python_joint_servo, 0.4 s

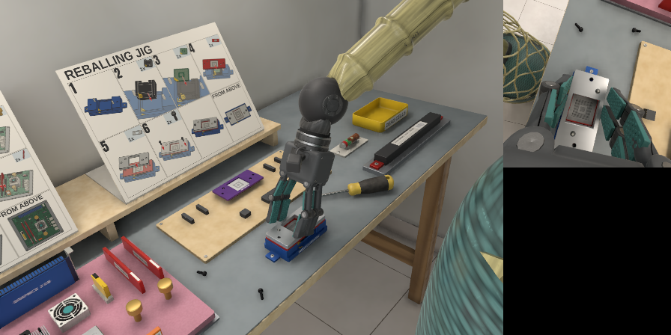R joints 136 37 46 133 125 36 -31, 511 -22 55, -5 42 -91, 99 13 1, 55. Torso joints 464. Camera 32 380 570, 70 -48 -53, -60 -79 -9
arm.servo_j([2.372, 0.650, 0.798, 2.323, 2.178, 0.628, -0.549])
arm.gripper.move(0.055)
torso.move(0.464)

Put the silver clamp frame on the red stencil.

arm.servo_j([2.374, 0.650, 0.795, 2.328, 2.169, 0.618, -0.545])
arm.gripper.move(0.066)
